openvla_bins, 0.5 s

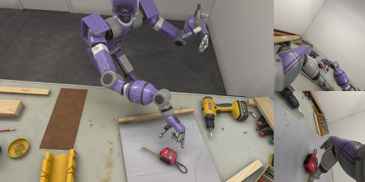R 169 239 898, -23 91 34, 88 34 -32, 68, tips 15 -11 123, 15 100 125, 6 44 74, -10 40 67. L 289 -256 988, -75 64 -17, -63 -62 47, 96, tips 15 12 123, 21 -106 124, 4 -106 125, -13 -107 122. Camera 951, 4 -61 -79

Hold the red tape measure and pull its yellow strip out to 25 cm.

121 164 137 128 133 131 180 128 128 128 128 128 128 128 128 128 128 128 128 128 128 128 128 128 128 255 128 128 128 128 128 128 128 128 128 128 128 128
